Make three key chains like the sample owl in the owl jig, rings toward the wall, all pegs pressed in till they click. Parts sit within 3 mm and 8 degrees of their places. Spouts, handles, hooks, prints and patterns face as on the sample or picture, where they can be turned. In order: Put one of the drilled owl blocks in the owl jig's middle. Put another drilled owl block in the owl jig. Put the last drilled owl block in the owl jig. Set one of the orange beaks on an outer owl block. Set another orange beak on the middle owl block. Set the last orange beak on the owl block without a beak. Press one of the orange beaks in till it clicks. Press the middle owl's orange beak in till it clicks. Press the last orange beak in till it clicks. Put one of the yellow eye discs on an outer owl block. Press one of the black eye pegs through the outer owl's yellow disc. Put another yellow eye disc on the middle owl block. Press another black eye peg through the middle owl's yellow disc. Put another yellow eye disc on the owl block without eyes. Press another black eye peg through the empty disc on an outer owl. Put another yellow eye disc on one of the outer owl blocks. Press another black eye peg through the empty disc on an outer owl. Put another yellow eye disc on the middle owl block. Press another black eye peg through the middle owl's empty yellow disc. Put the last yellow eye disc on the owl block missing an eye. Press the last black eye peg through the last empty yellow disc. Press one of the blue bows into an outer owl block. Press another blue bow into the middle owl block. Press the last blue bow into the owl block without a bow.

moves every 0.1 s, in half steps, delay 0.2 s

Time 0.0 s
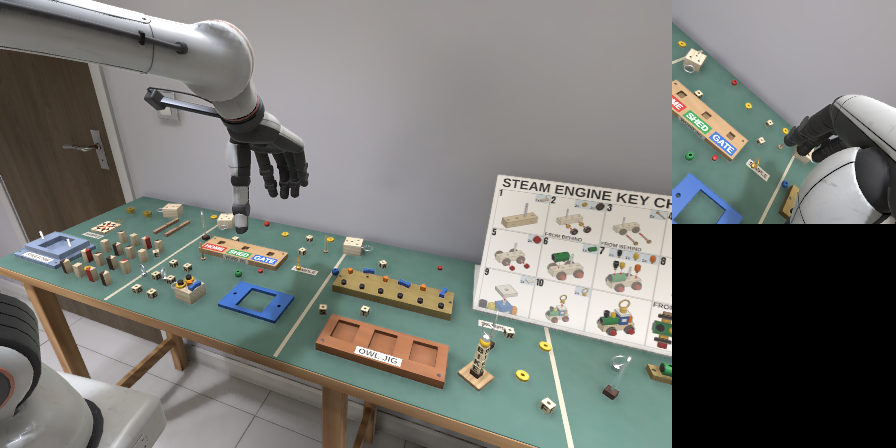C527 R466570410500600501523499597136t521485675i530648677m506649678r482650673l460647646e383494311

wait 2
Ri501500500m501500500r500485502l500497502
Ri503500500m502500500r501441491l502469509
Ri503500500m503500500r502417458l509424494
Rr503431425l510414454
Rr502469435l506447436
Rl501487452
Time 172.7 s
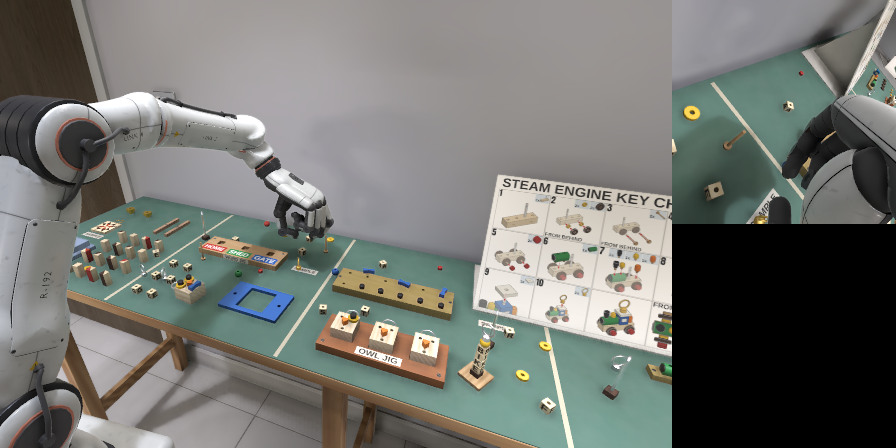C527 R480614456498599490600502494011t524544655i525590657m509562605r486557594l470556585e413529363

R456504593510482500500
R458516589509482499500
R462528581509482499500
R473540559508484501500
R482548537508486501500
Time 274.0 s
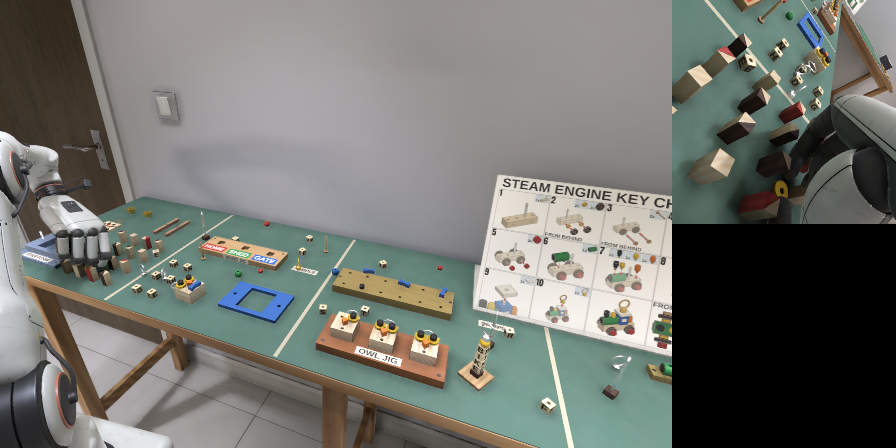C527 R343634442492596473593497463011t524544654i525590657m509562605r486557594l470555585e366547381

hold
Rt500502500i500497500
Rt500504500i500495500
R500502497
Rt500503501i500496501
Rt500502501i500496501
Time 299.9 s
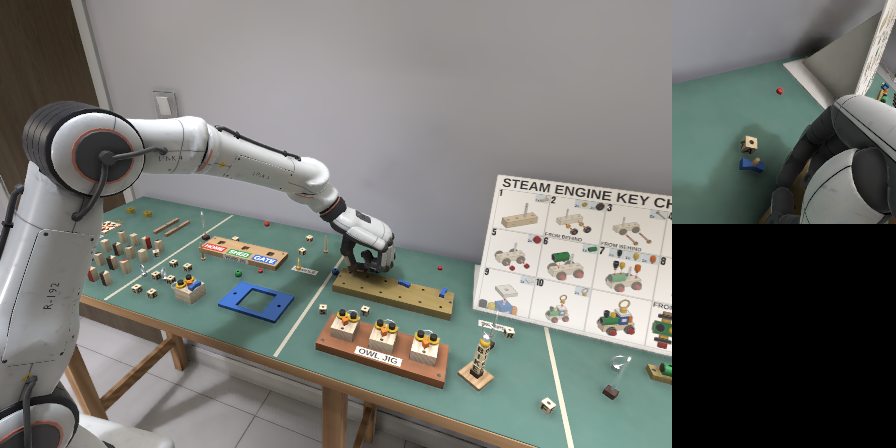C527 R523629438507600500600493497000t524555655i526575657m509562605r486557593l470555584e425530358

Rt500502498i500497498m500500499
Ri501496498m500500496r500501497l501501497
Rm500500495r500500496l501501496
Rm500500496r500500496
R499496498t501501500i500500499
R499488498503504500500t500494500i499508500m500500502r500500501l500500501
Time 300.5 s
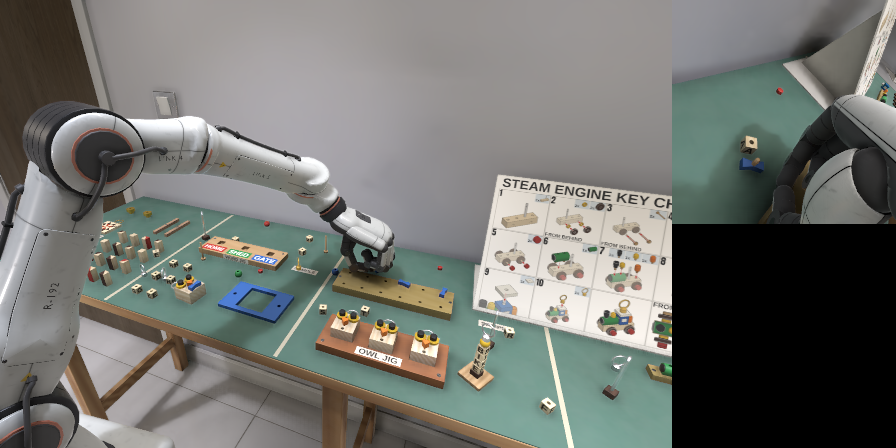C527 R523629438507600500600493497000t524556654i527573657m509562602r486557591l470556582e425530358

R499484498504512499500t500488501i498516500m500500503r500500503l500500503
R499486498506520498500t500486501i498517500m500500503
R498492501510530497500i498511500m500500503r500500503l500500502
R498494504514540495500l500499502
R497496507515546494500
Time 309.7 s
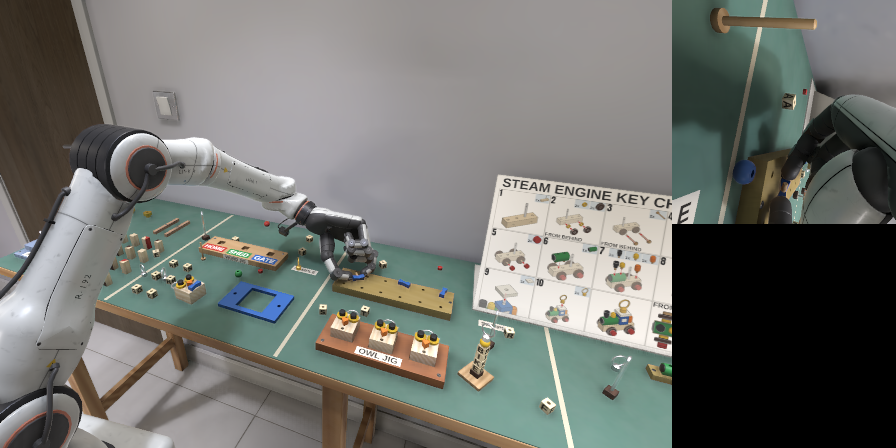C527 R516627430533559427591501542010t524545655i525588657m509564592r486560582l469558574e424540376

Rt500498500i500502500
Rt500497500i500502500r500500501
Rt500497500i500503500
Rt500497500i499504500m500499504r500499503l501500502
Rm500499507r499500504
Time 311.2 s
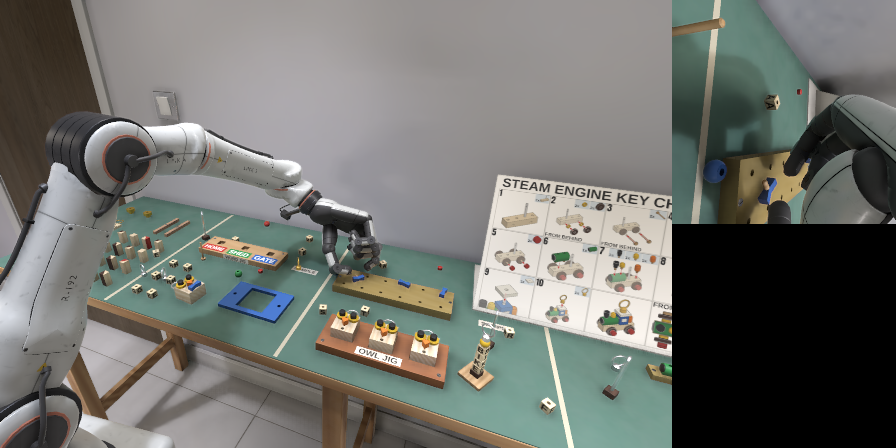C527 R516623429524579443592501540017t524540654i524594657m509562605r486559592l469557582e422531363

R504490482555504522500r500499501l501499501
R506492481555504522500
R505494479554504520500l501499501
R503496480550506518500
R503498483543504516500
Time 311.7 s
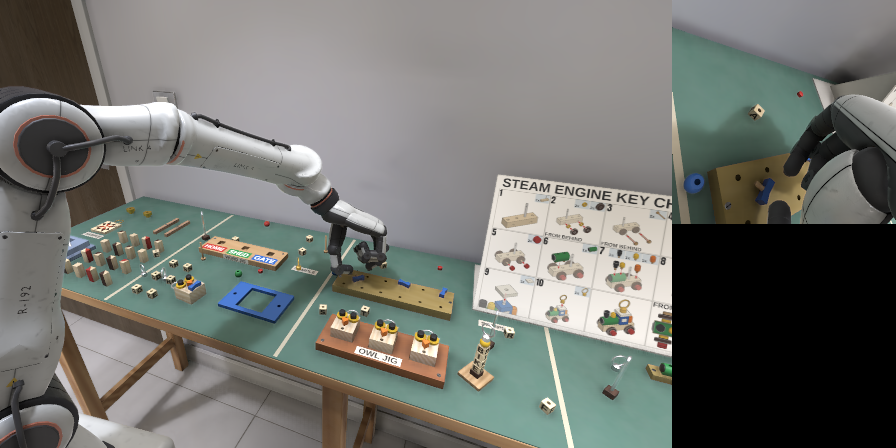C527 R517622428505599487593500536017t524540654i524594657m509562605r486557593l469556584e418523345

R504500485539504514500
R503500488534504513500
R502502489530502511500
R500504490526502508500
R500504490519502506500
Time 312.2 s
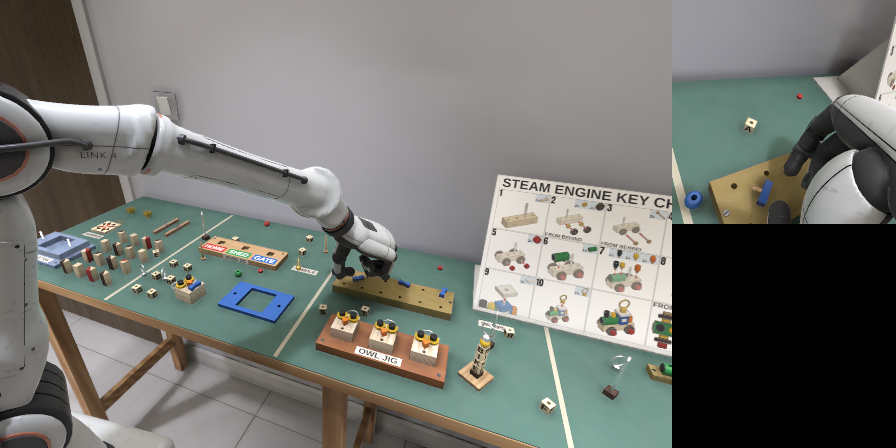C527 R517621426493598521594500533017t524540654i524594657m509562605r486557594l470556584e416522338

R501502494512502503500
R500502497
R499500498
hold
hold
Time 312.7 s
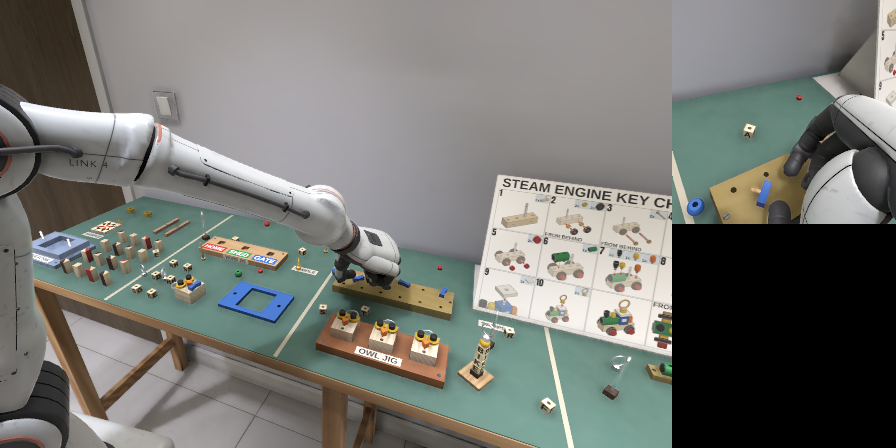C527 R518622425489593536595499531017t524540654i524594657m509562605r486557594l470556584e416521336

R497502510500498500500
R494506519501496502500
R495512521500494500500
R496514518
R497514512500496500500
R497514507
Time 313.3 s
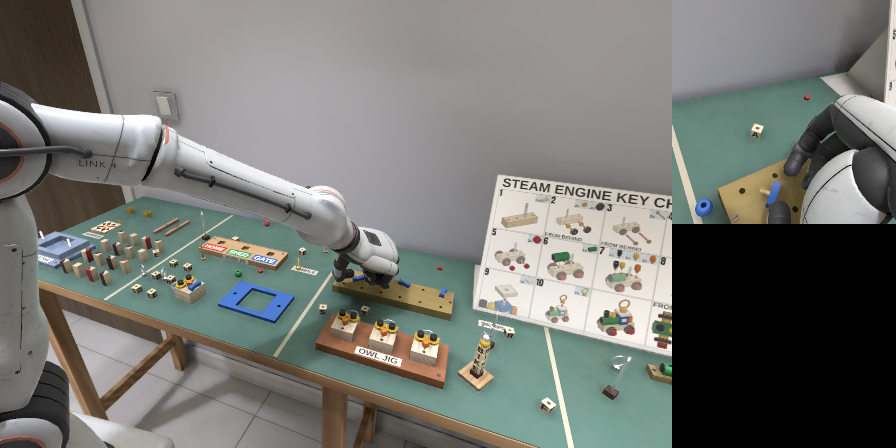C527 R517624429488593535594499534017t524540654i524594657m509562605r486557594l470556584e418522338

R500512503
R498512501
R497508500
R497504500
R499500498
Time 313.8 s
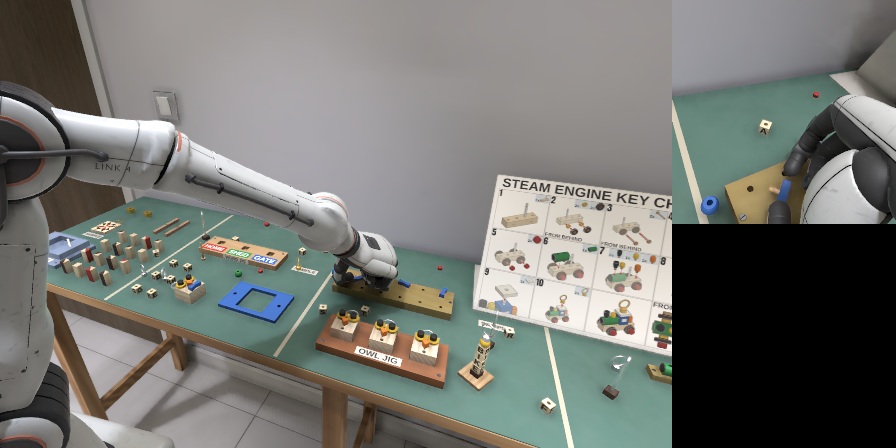C527 R517628430487593535593500536017t524540654i524594657m509562605r486557594l470556584e420523339

hold
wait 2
Rt501505500i501494499
Ri501494500
hold
Rt500498500i500499500
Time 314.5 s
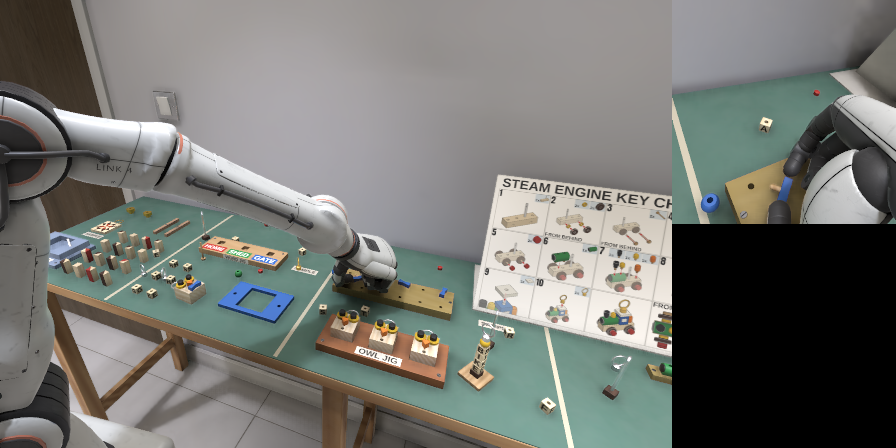C527 R517628430487593535593499535013t524542654i525591656m509562605r486557594l470556584e420523339

Rt500501499i500497498m500500498r500500498l500500499
Rt501504498i501495497m500499495r500500496l501500496
Rt501506497i501495497r500500496
Rt501507498i501494498m500500495r500500496l501501496
Rm500500495r500500496l501501496
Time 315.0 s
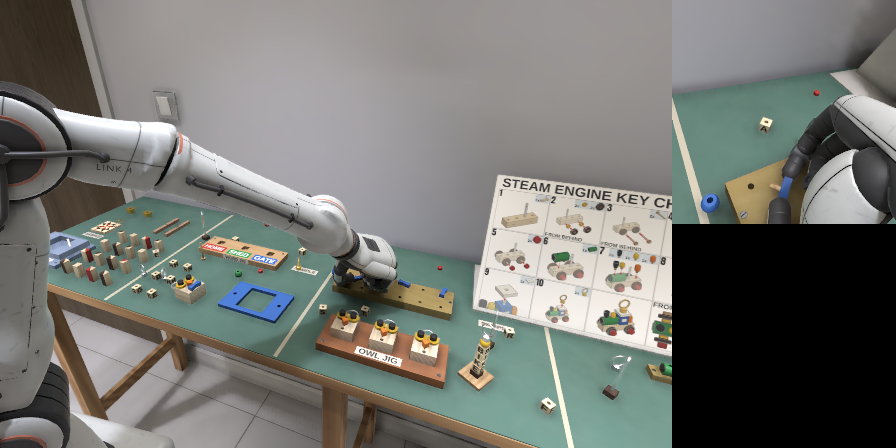C527 R517628430487593535593499535010t525543654i525588656m509561601r486557590l470556581e420523339

Rr500501496
Rm500500496r500501496l500501497
Rt500506498m500500496r500501496l500501497
R500494500
R500490500m500501497r500501496l500501497
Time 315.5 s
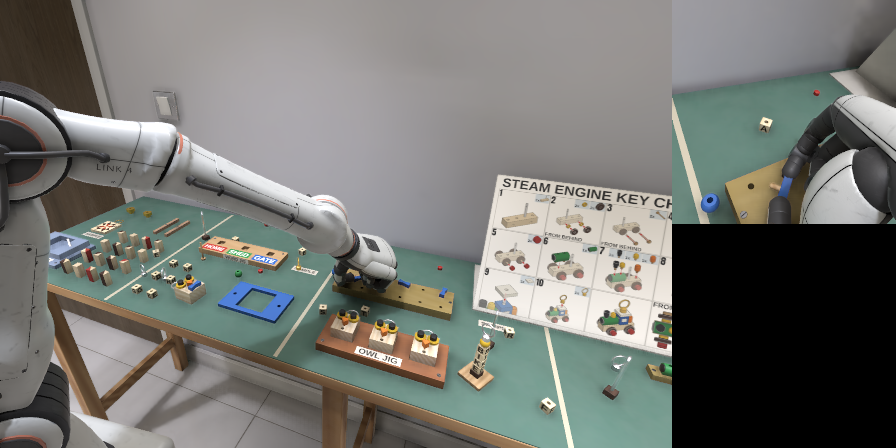C527 R517628430487593535593499535010t525544654i525588656m509561595r486558585l470557576e420523339

R499490498
R497492500m500502498r499502498l500501498
R497492500496500498500
R497490502489500495500m500502498r499502499
R497490502484500494500
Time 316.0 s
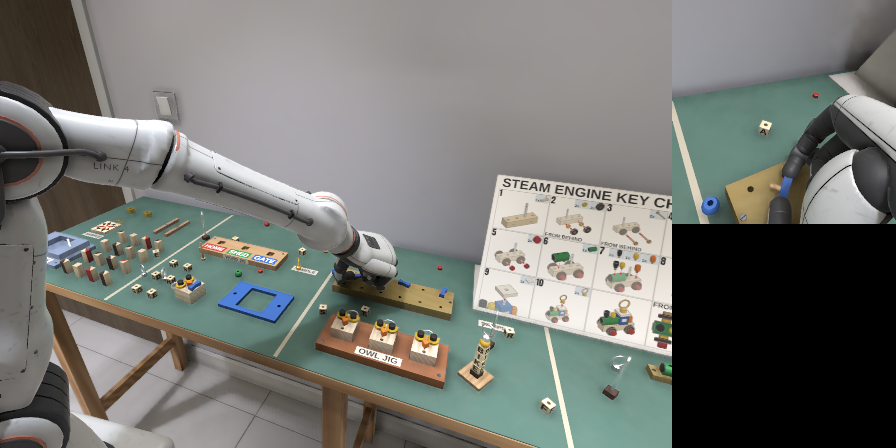C527 R517627430487593535594499535010t524544654i525588656m509563590r486559580l469559573e419523339

R496492505477500492500
R496492505473500490500
R497492507472500488500
R496490508465500486500
R494490509459498485500
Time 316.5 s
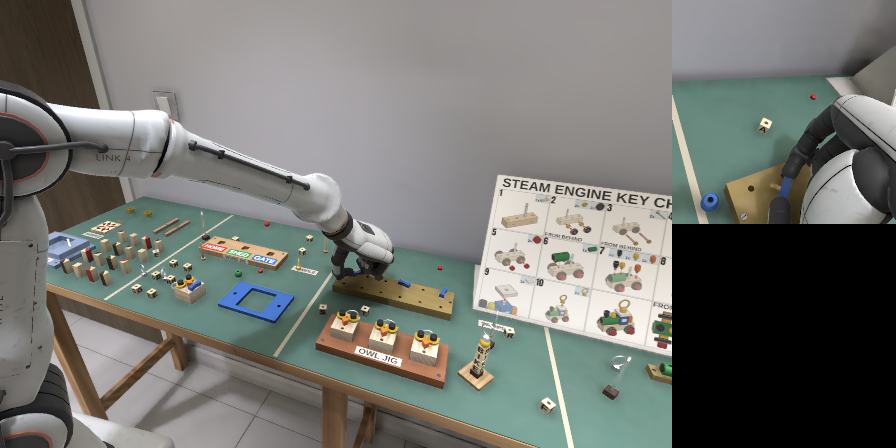C527 R516625431494598517593500536011t524544654i525588656m509564589r485560580l469559572e418523341

R495488511458498483500
R495492511459500485500
R492492513459500485500
R492494513458500483500
R492496513458498483500
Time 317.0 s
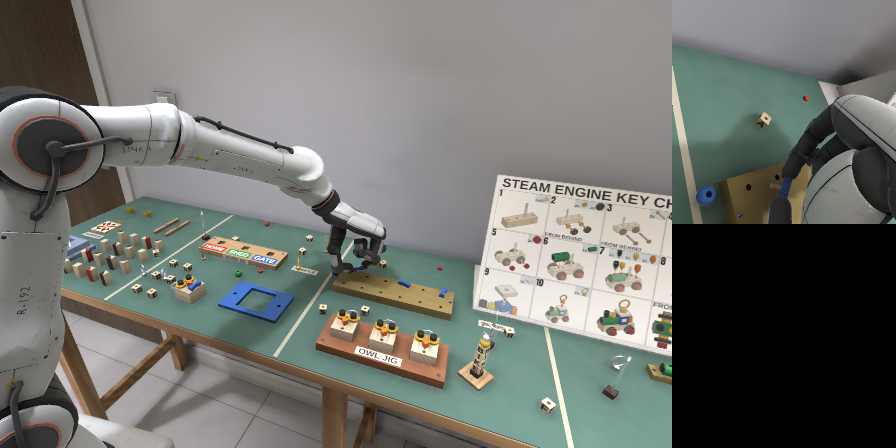C527 R515623432508597478593500536011t524544654i525588656m509564589r485560580l469559572e420526352

R489500513458498486500
R488502514458500486500
R489504513457500484500
R489506513457500484500
R489508513458500486500
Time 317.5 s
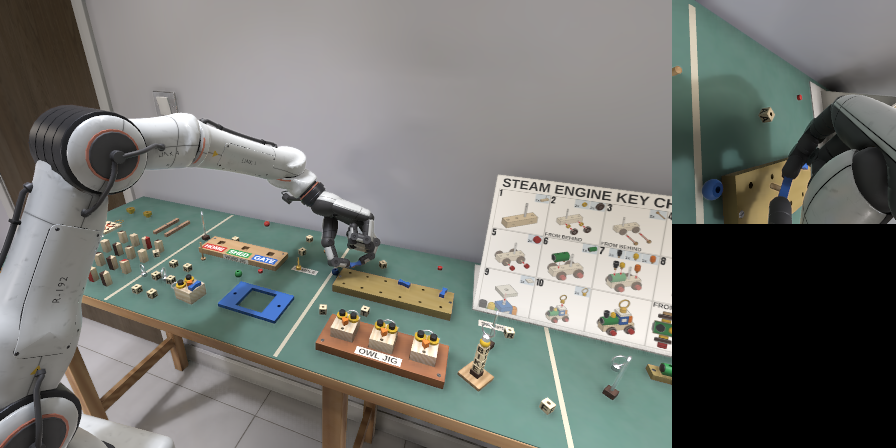C527 R514622434520583448593500536011t524544654i525588656m509564589r485560580l469559572e422532364

R490510510462498488500
R492512506465498489500
R495510504470500489500
R495510504477500492500
R497508502484500494500
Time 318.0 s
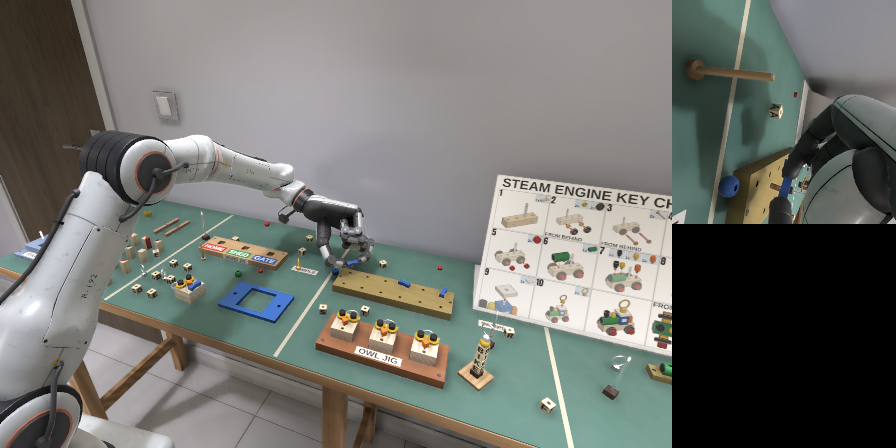C527 R513623435529557424593500536011t524544654i525588656m509564589r485560580l469559572e424543380

R497506500489500498500
R499504498
hold
hold
hold
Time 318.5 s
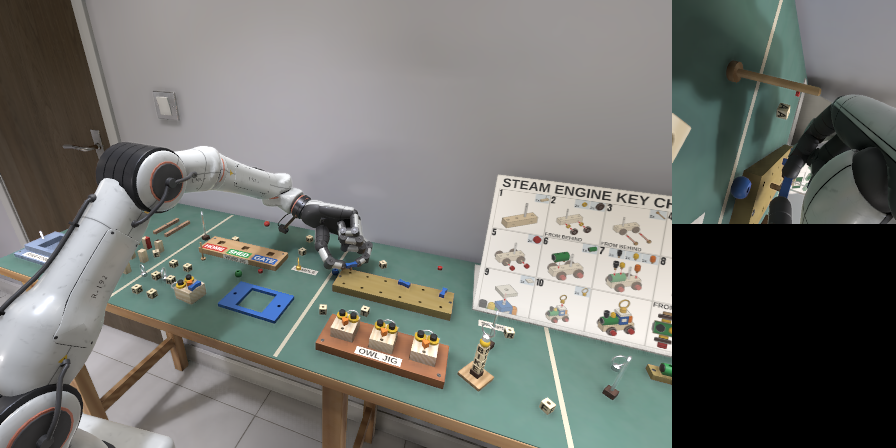C527 R512624436531548418593502536011t524544654i525588656m509564589r485560580l469559572e425549386

hold
R498500497
R498504497
R499506498
R499504498
R499502498
R499502498
R499504498
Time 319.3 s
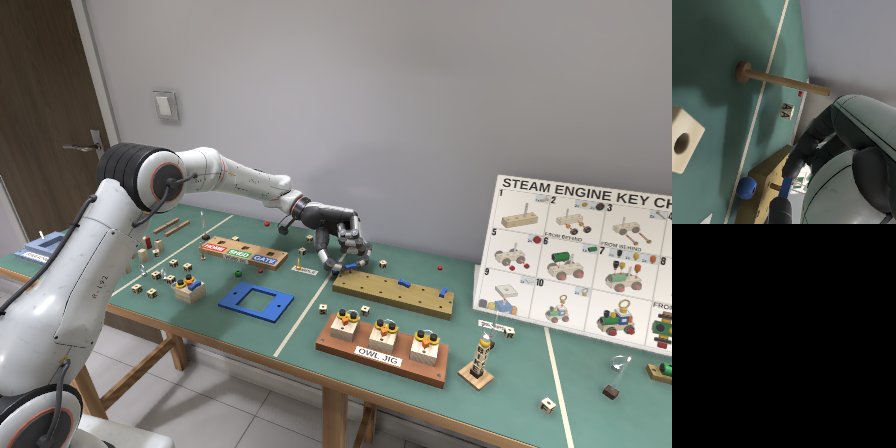C527 R512625436531548418593502536011t524544654i525588656m509564589r485560580l469559572e425549386

R499504498
hold
hold
hold
R499500498
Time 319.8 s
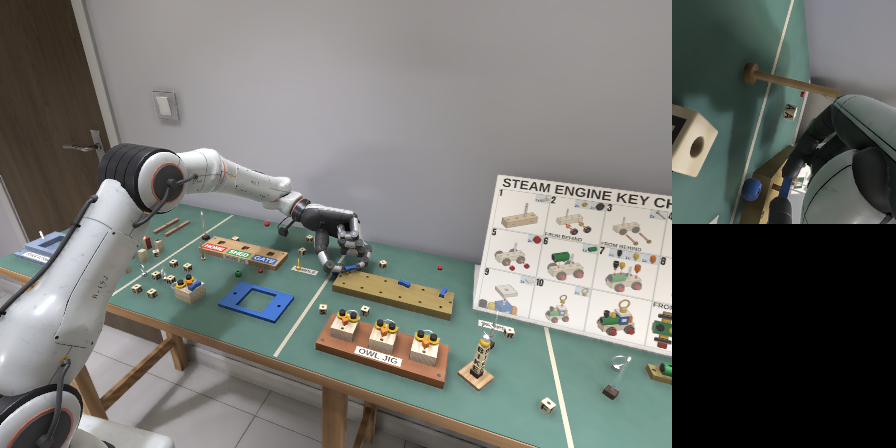C527 R512626436531548418593502536011t524544654i525588656m509564589r485560580l469559572e425549386

R500504500
R500504500
R499504498
hold
hold
Rt502504499i501495499
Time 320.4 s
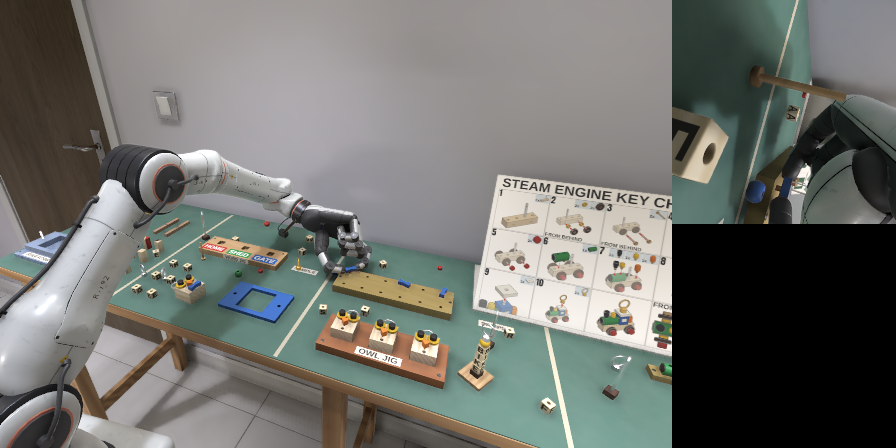C527 R512627436531548418593502536011t524544654i525588656m509564589r485560580l469559572e425550387

R499498498t500501500i500498500
Rt500499500i500501500
Rt500499500
Rt500498499i500502499
Rt500498500i500502500
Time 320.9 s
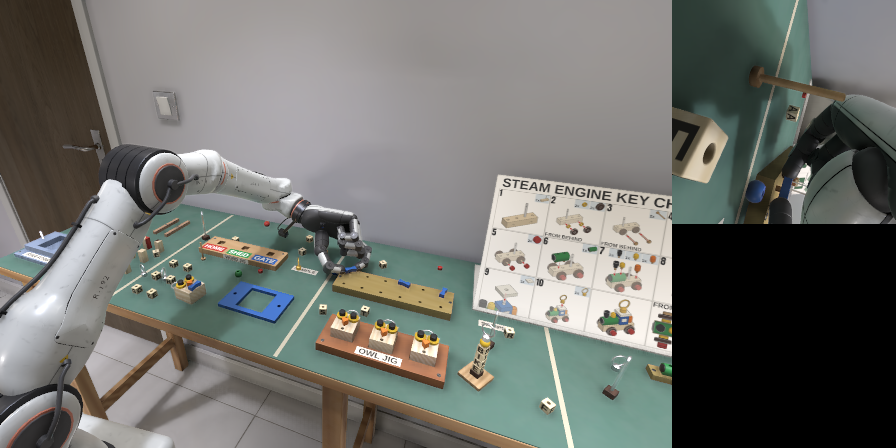C527 R512627436531548418593502536013t523543654i525589657m509564589r485560580l469559572e425550387

Rt500497500i500503500
R499496498t500499500
R499486498
R500476497502500499500m500499505r501499502l500498503
R500476497508500501500m500498510r501495505l500499505
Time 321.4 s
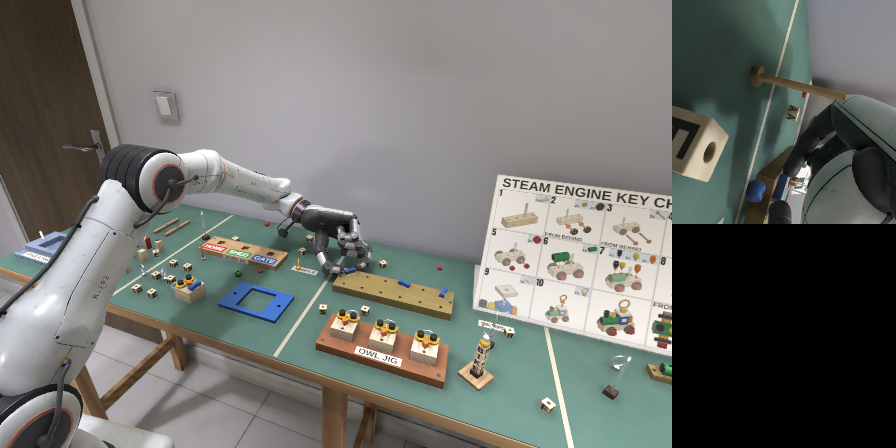C527 R512627436531548418593502536017t523540654i525593656m509564589r485560580l469559572e425550387

R499484496516500506500t501500501m500497511r501498508l501496506
R501488494529500509500m500499509r500499506l501498507
R503488493538500512500m500500506r500499505l501499506
R503486490548498515500m500501504r499500503
R502486489553498516500r499500503l501500503
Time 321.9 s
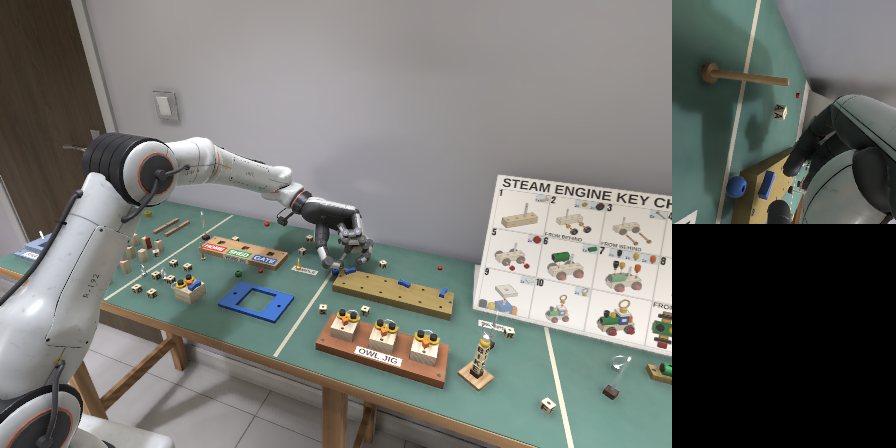C527 R512623436529561426593500536016t524540655i525593656m509561602r486557588l469555580e424544381

R502486486556498516500r500500503
R503488488557498518500r500500503
R505490486557498518500m500500501
R505492486554498517500
R503494488548500515500
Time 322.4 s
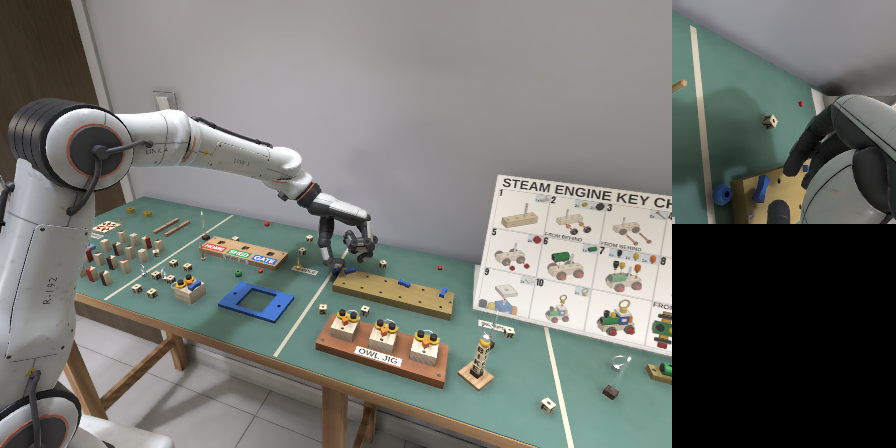C527 R512622436518592465593496537016t524540655i525593656m509562605r486557593l470555584e420530361

R503496488541500512500
R505500489530500508500
R504502492521500505500
hold
hold
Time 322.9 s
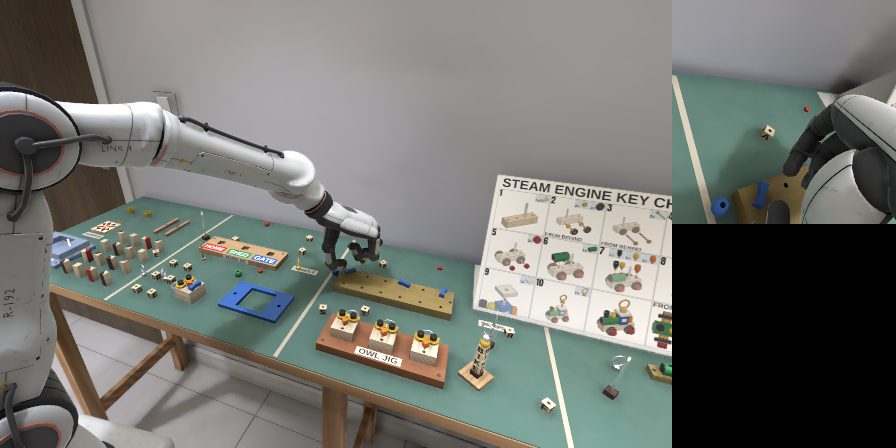C527 R513622435508600500593493535016t524540655i525593656m509562605r486557593l470555584e416523345

hold
R495504504500494500500
R493512510500488500500
R494518512500488500500
R497518510500492500500
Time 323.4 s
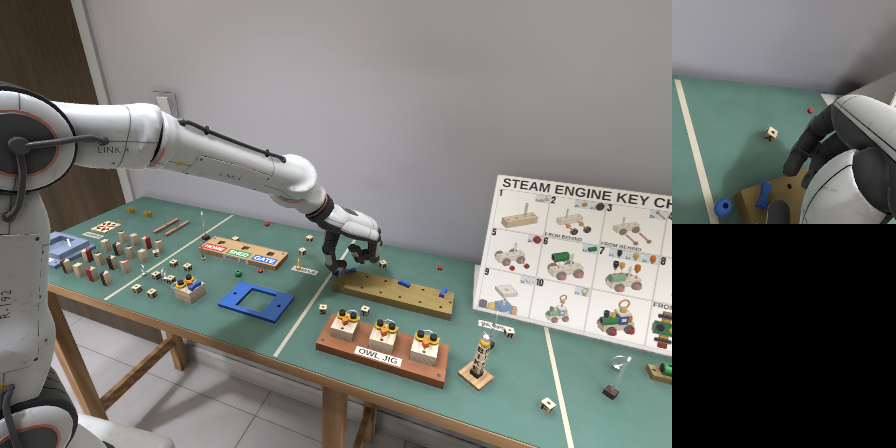C527 R513623436507600503592493538016t524540655i525593656m509562605r486557593l470555584e416523344

R496516505500494500500
R497514502
R497510500
R499506498
R499502498
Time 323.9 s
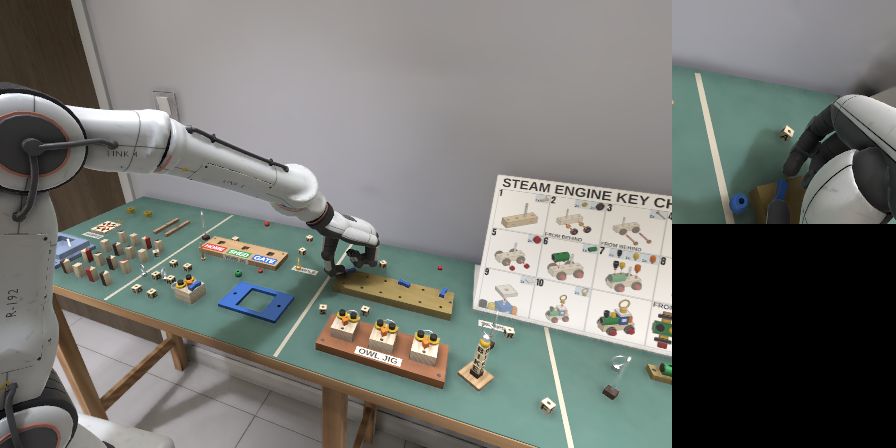C527 R512628438507600503590493543016t524540655i525593656m509562605r486557593l470555584e417524346

hold
hold
Rt500503500i500497500
Rt500505500i500495500
Ri500495500
Rt500503500i500495500
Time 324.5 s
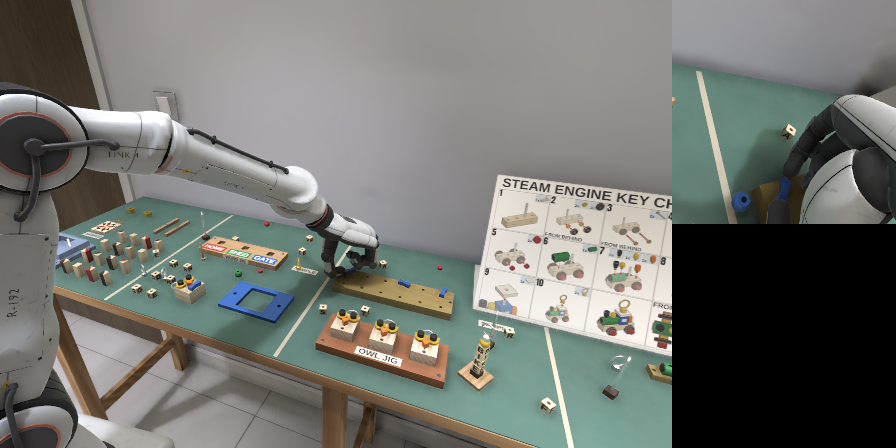C527 R512628438507600503590493543012t524543655i525591657m509562605r486557593l470555584e418524346

Rt500499499i500499499
Rt500502498i500496498m500500497r500501498l500501498
Rt500505497i501494497m500499495r500500496l501500496
Rt501506497r500500496l501501496
Rt501508498i501493498m500500495r500500496l501501496
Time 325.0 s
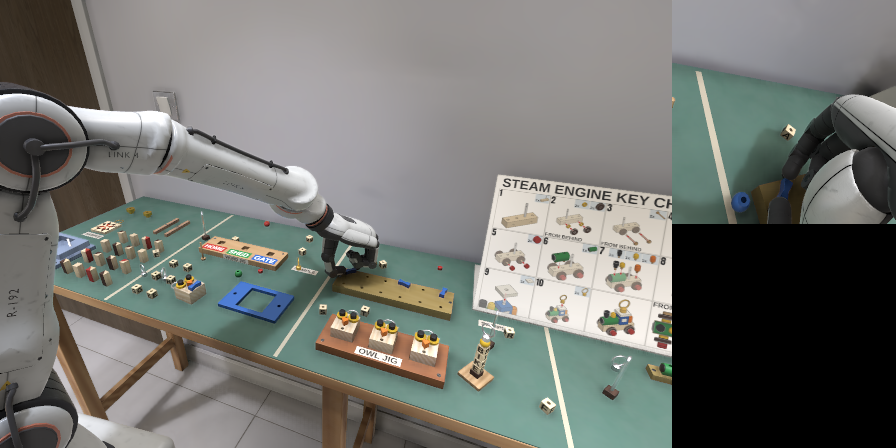C527 R512628438507600503590493543011t524543654i525588656m509562604r486557592l470556583e418524346

Rm500500495r500500496l501501496
Rr500501496
Ri501493497m500500496r500501496l500501497
Rm500500496r500501496l500501497
hold
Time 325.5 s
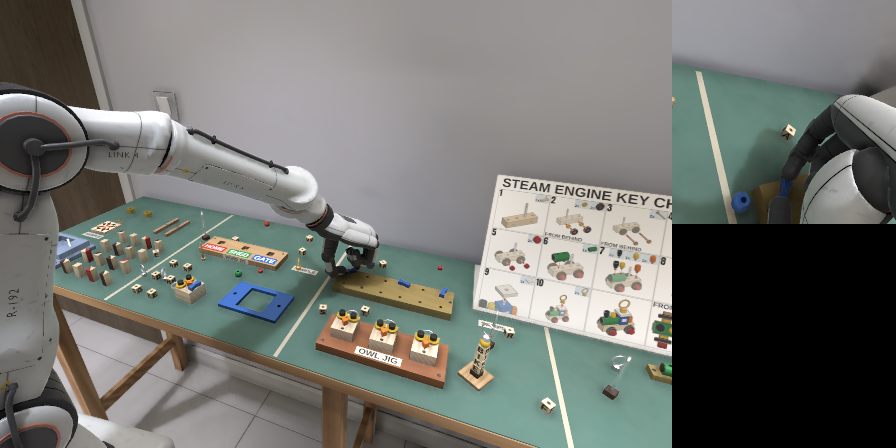C527 R512628438507600503590493543009t524544655i525587656m509562596r486557585l470557577e418524346

R500494500t501508497m500501496r499501497l500501497
R500488500
R499486498
R499484498m500502498r500502499l500501499
R499482498
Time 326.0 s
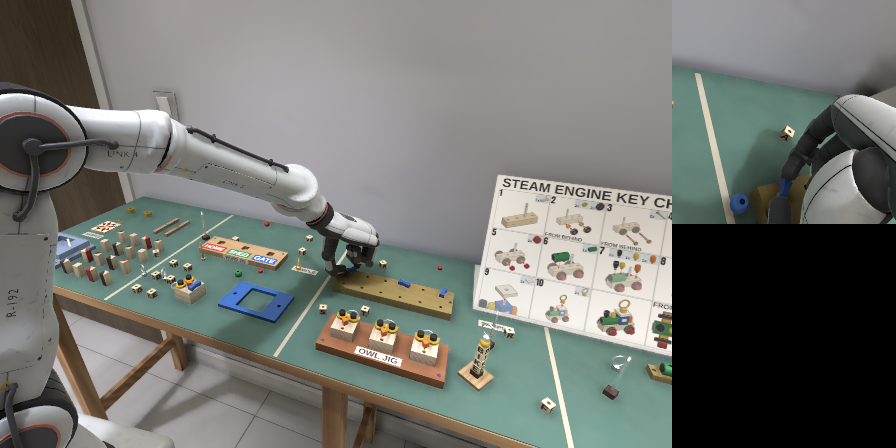C527 R512627438507600503590493543010t524544655i525587656m509563590r486558581l469559573e417524346

R500476497501502502500
R501462494501508502500r499502499
R505448486502514499500
R514442465502520499500
R526448440501526502500
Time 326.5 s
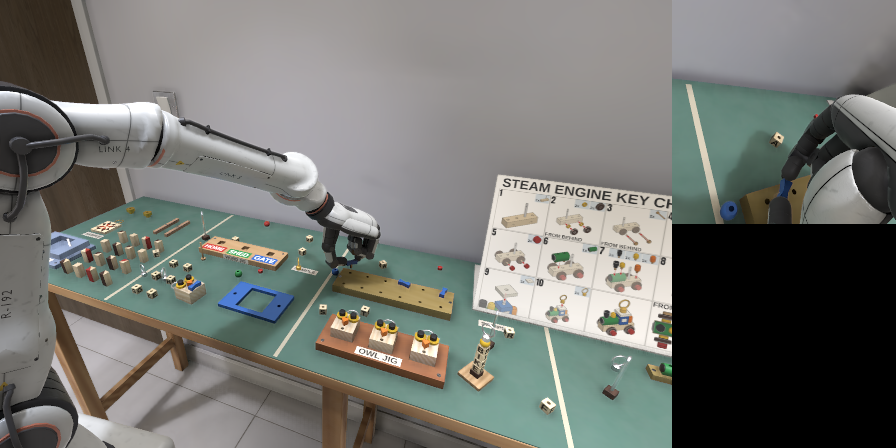C527 R512618437507600504592492538011t524544655i525587656m509565589r485561579l469560572e415523343

R535466418501530502500
R540484405501530502500
R541494399500530500500
R542496398500532500500
R542498398500532500500
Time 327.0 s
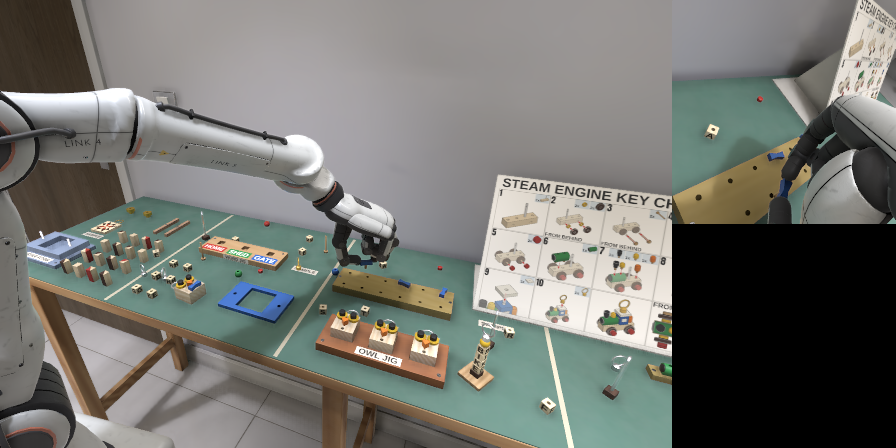C527 R522610416507600504599493513011t524544655i525587656m509565589r485561579l469560572e412521336

R544500397500532500500
R544500400499532498500
R542502401499532498500
R542506401500530500500
R539510403500530500500
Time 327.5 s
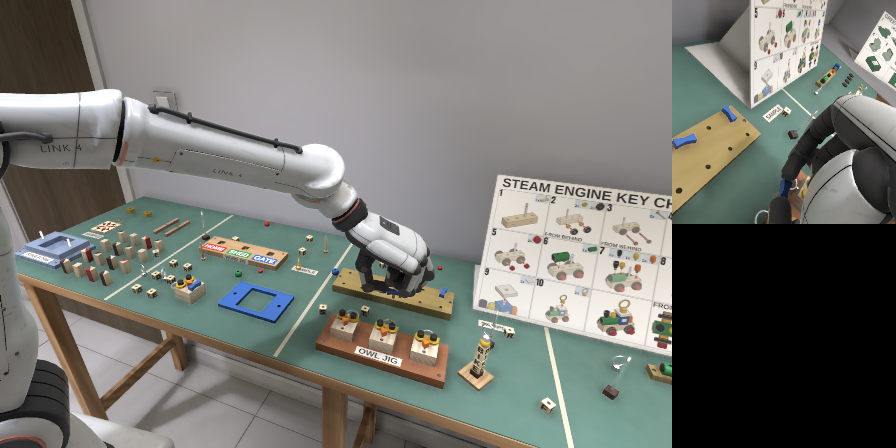C527 R532610392507600504599493487011t524544655i525587656m509565589r485561579l469560572e411520333

R533518419499526498500
R526524437499522498500
R516530461497516500500
R508530480497510500500
R503520493498506497500
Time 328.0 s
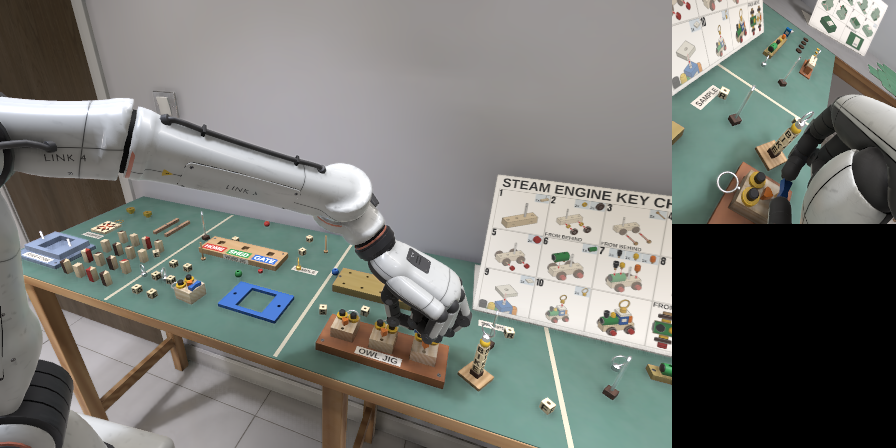C527 R541615370508600504593494462011t524544655i525587656m509565589r485561579l469560572e415521332

R500506497499502498500
hold
hold
hold
hold
hold
